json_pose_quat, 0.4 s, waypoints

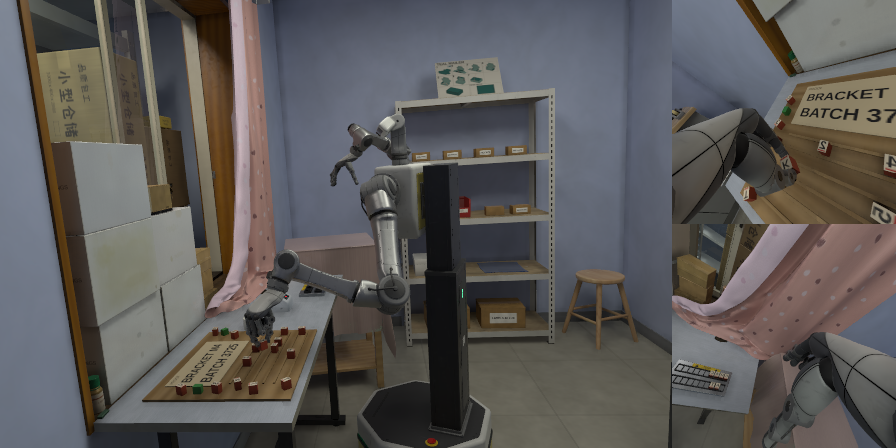R 407 -240 484, 0 0 -100, 100 0 0, 104, tips 9 -10 133, 25 112 135, 7 113 135, -11 113 131. L 270 721 95, -3 0 -100, -35 -94 1, 8, tips 16 -33 134, 17 -67 135, 7 -48 68, -11 -45 61. Base. Camera -474 1725 598, 43 -89 -14, -90 -42 -7
{"right": {"position": [0.407, -0.240, 0.484], "rotation": [0.000, -0.707, -0.707, 0.002], "gripper": 0.104, "thumb": [0.009, -0.010, 0.133], "index": [0.025, 0.112, 0.135], "middle": [0.007, 0.113, 0.135], "ring": [-0.011, 0.113, 0.131]}, "left": {"position": [0.270, 0.721, 0.095], "rotation": [0.002, 0.984, -0.177, -0.016], "gripper": 0.008, "thumb": [0.016, -0.033, 0.134], "index": [0.017, -0.067, 0.135], "middle": [0.007, -0.048, 0.068], "ring": [-0.011, -0.045, 0.061]}, "base": [0.000, 0.000, 0.000]}

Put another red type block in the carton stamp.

{"right": {"rotation": [0.001, -0.707, -0.707, 0.001]}, "left": {"position": [0.306, 0.614, 0.094], "rotation": [0.008, 0.897, -0.441, -0.034], "gripper": 0.000, "thumb": [0.018, -0.053, 0.127], "index": [0.020, -0.048, 0.128], "ring": [-0.011, -0.046, 0.060]}}
